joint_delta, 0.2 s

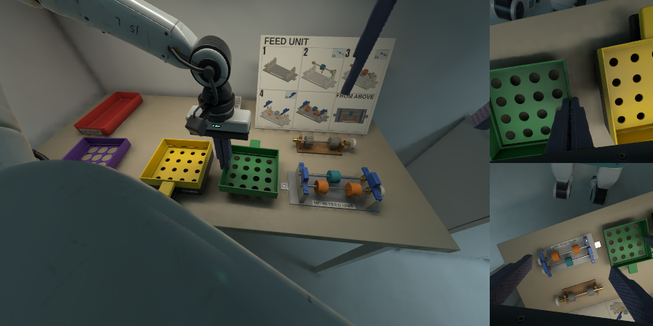R joints 139 11 -104 75 137 -100 62, 403 -27 305, 0 0 -100, 0 100 0, 128. L joints -34 134 33 127 -66 63 -99, 353 245 49, 0 0 -100, -41 91 1, 2. Torso joints 262. Camera 135 41 406, 54 34 -77, 54 -84 0

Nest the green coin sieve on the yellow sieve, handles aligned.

R500500500501500500500500 L570479507504553553525498
